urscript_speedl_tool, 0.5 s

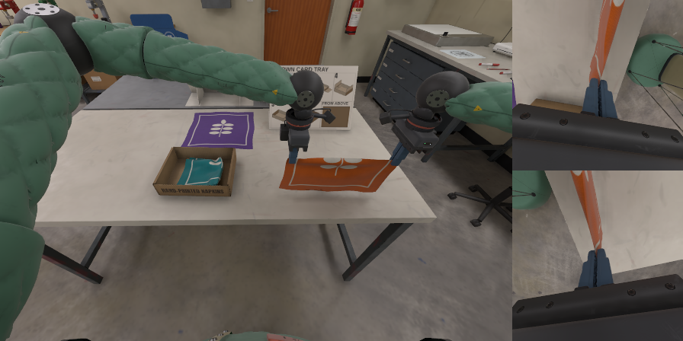R 418 406 440, 0 100 0, 3 0 100, 2. L 109 405 450, 0 100 0, -3 0 -100, 2. Base. Head 0 45. Camera 589, 0 71 70, 100 0 0

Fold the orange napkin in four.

speedl(in_tool([-0.005, -0.005, -0.001, 0.00, 0.00, 0.00]), a=5) # right
rq_move(253) # right
speedl(in_tool([0.004, 0.003, -0.002, 0.00, 0.00, 0.00]), a=5) # left
rq_move(251) # left
set_base([0.000, 0.000, 0.000])
set_head([0.00, 0.00])
